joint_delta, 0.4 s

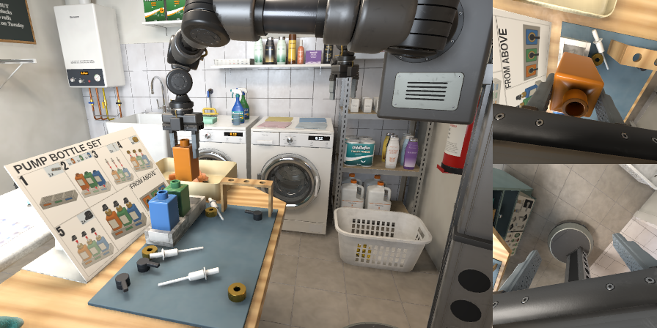R joints 135 54 -128 139 -71 16 -166, 370 -351 331, 0 0 -100, -42 -91 0, 110. L joints 97 24 -116 66 -72 15 61, 631 292 207, -1 0 -100, -95 -31 1, 55. Torso joints 874. Base. Camera -2 883 453, 54 -78 -32, -82 -57 -1

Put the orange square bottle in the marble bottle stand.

R500502499500500500498500 L424482498447553464508488 B500500500
